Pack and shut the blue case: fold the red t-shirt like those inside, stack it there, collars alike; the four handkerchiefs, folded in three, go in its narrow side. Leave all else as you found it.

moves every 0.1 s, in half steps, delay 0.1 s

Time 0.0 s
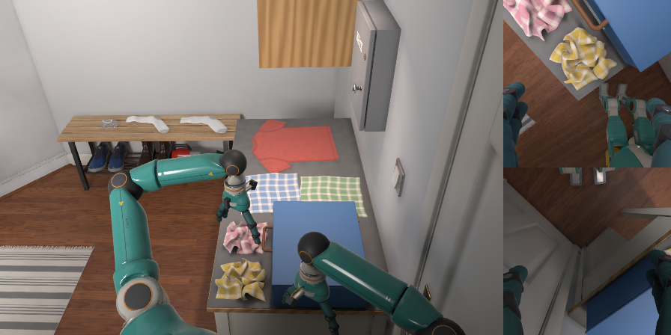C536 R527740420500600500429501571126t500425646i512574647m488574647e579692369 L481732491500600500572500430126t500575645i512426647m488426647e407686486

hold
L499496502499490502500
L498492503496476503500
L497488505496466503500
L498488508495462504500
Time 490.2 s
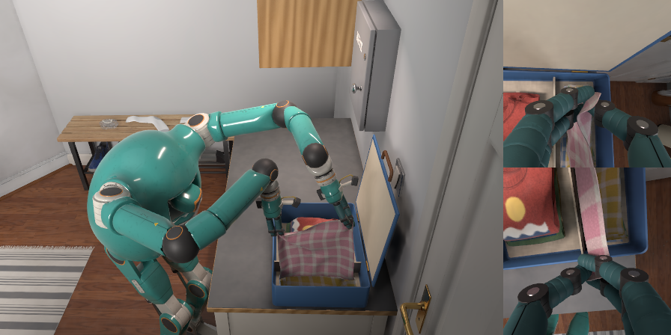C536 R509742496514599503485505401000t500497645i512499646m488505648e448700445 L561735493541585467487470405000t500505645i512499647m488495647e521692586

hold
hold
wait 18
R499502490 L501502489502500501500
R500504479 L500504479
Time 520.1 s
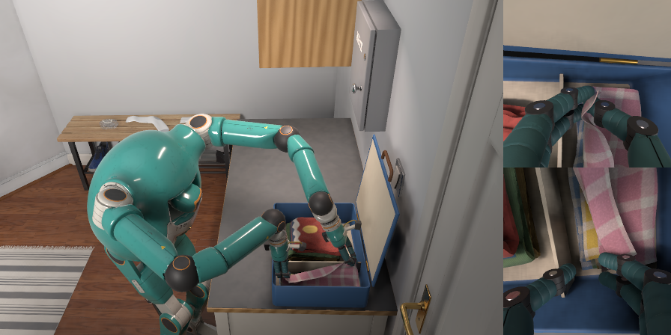C536 R514781493515598511486513402024t500479645i512520647m488520646e446723442 L566776492543588479490481402000t500505645i512499647m488495647e522711576

L499502486496502500500
L497500485496500500500
L499500486495500502500
L499502486495502502500
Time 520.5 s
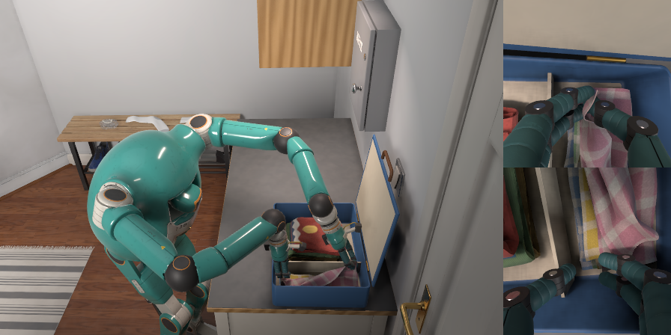C536 R514781493515598511486513402024t500479645i512520647m488520646e446723442 L566776488542587475489478403000t500505645i512499647m488495647e521711574

L499504486496502500500
L499504486496500500500
L497504485496500500500
L497504485496502500500
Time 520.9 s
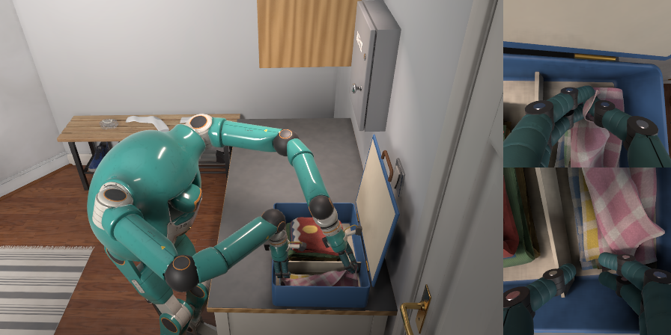C536 R514781493515598511486513402024t500479645i512520647m488520646e446723442 L566777485541587472489474404000t500505645i512499647m488495647e521713573

L499502486496502500500
L500502491
L499502497498500499500
L500500500
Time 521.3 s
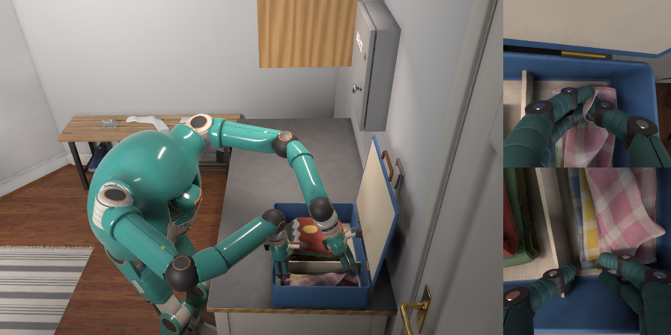C536 R514781493515598511486513402024t500479645i512520647m488520646e446723442 L566778483541586469488472405000t500505645i512499647m488495647e520714572

hold
hold
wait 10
R501494498t500497500i500503500m500503500e500490500
R504488497499500497500t500488500i500511500m500511500e500486500
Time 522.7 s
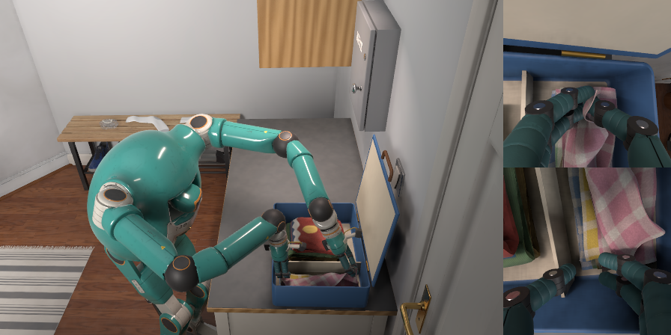C536 R514781493515598511486513402024t500479645i512520647m488520646e446723442 L566778483542586469488472405000t500505645i512499647m488495647e520714572

R505486498497500496500t500485500i500514500m500514500
R504488497
R510492494497498498500
R517498489494498494500
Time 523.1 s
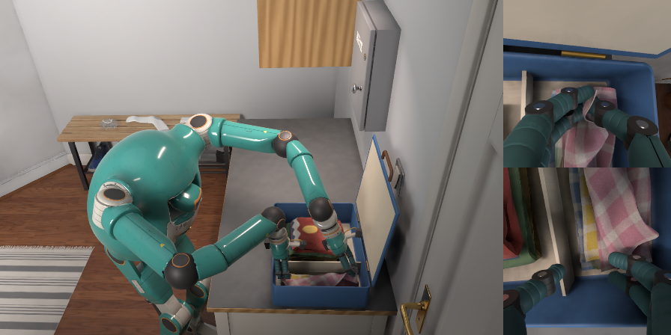C536 R515778492516598510486512402049t500466645i512532647m488532646e446721442 L566778483542586469488472405000t500505645i512499647m488495647e520714572

R520502488494498494500 L500500500
R521502487494498494500
R523502488495498493500
R520502488495496493500
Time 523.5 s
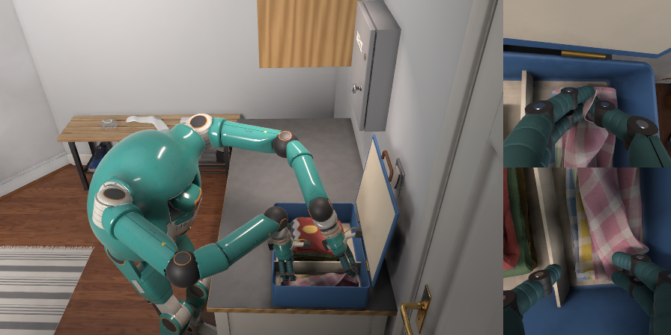C536 R519778489520598506488508401053t500464645i512535647m488534646e447721443 L566778483542586469488472405000t500505645i512499647m488495647e520714572

R520502488494496494500
R520502488494498494500
R513508493
R504512497
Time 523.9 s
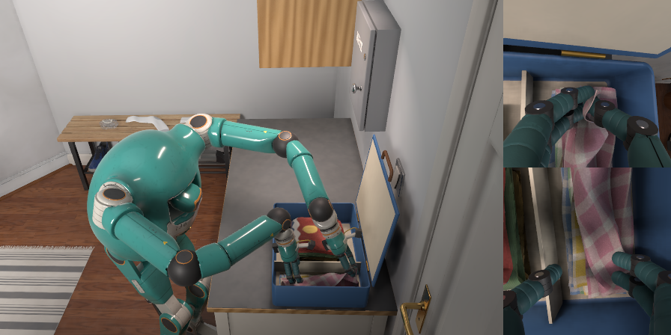C536 R523779487524597502491505401053t500464645i512535647m488534646e448721444 L566778483542586469488472405000t500505645i512499647m488495647e520714572

R500514500
R500512500
R499508502
hold
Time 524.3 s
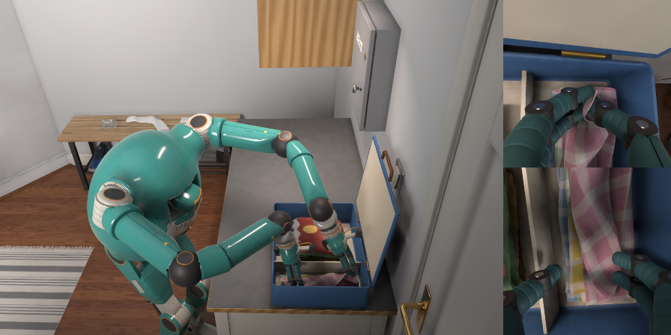C536 R524781486524597502491504401053t500464645i512535647m488534646e448722444 L566778483542586469488472405000t500505645i512499647m488495647e520714572

R500500500
hold
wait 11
R500506500
R500512500
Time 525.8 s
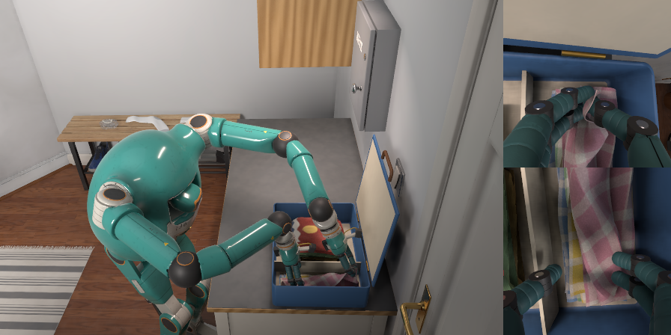C536 R524782486525597502490504401053t500464645i512535647m488534646e448722444 L566778483542586469488472405000t500505645i512499647m488495647e520714572

R500514500
R500512500
R500512500
R500512500
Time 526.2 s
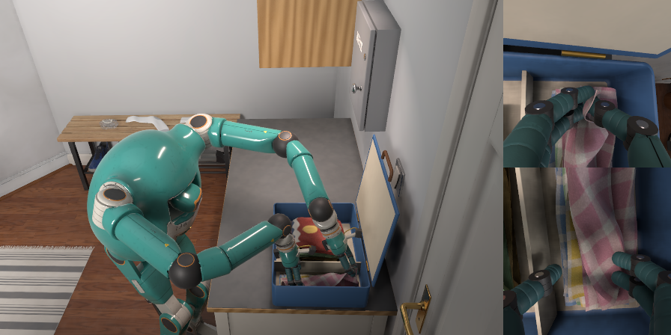C536 R524784486524597502491504401053t500464645i512535647m488534646e448724444 L566778483542586469488472405000t500505645i512499647m488495647e520714572

R500508500
hold
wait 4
R495500502501500503500t500502500i500497500m500498500
R490500501502500505500i500498500m500499500
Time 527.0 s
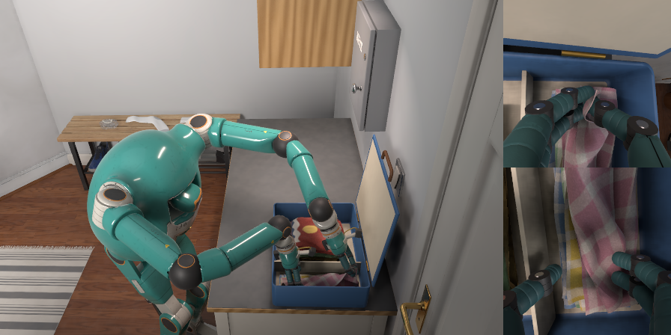C536 R524786487524597502491504401053t500464645i512535647m488534646e448725444 L566778483542586469488472405000t500505645i512499647m488495647e520714572

R487500502503500506500t500507499i500495499m500495500
R487500502504498505500t500501500i500499500m500499500
R487500502504498505500t500506499i500494499m500495499
R489500503502500505500t500501500i500499500m500498500e499492497
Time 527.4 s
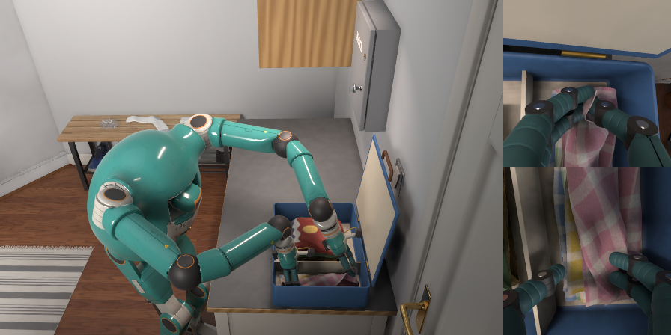C536 R521786487521598504491506401046t500468645i512531646m488532646e447725444 L566778483542586469488472405000t500505645i512499647m488495647e520714572

R489500503502500505500t500505500i500496500m500496500
R489498503503500506500t500499501i500501501m500500501
R487500502503500506500
R487502502504500505500
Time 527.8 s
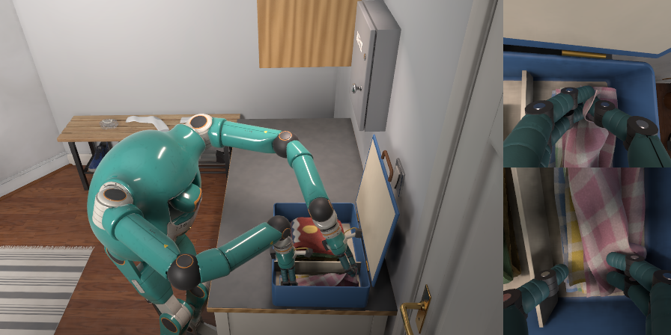C536 R519786488517598506491508401040t500471645i512528646m488529646e447724443 L566778483542586469488472405000t500505645i512499647m488495647e520714572

hold
hold
R500498500
hold
hold
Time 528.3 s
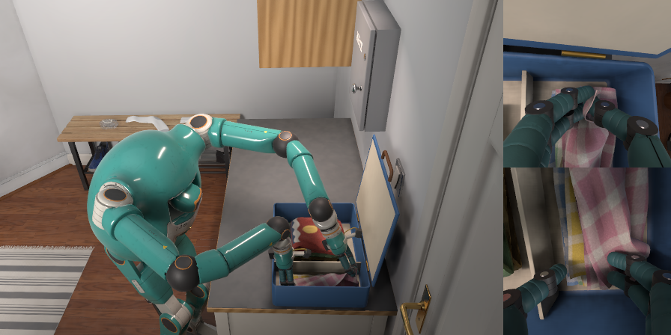C536 R517786488515599508491509401043t500469646i512530647m488530647e446724443 L566778483542586469488472405000t500505645i512499647m488495647e520714572

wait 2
R503502499502498508500
R503502499507498516500
R504502500508498518500
R504504497506498517500
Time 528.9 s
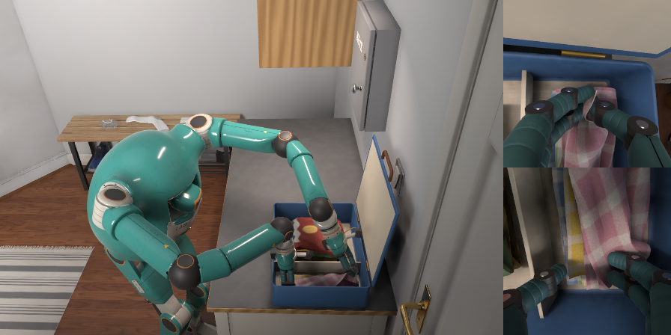C536 R517786488509599510491511401043t500469646i512530647m488530647e448725444 L566778483542586469488472405000t500505645i512499647m488495647e520714572

R501502498503500511500
hold
R499500502
hold
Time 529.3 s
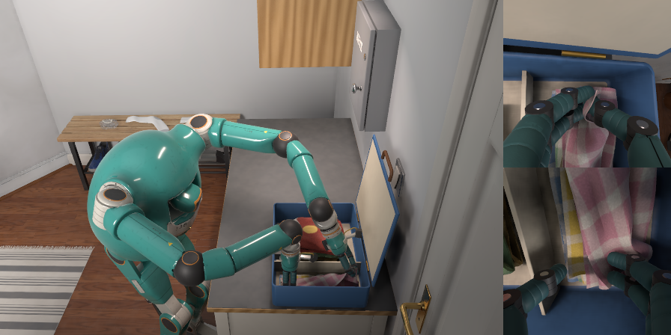C536 R518786488501599513490514401043t500469646i512530647m488530647e450725447 L566778483542586469488472405000t500505645i512499647m488495647e520714572

hold
hold
R496500500502500501500
R491500500
R488500500499500502500
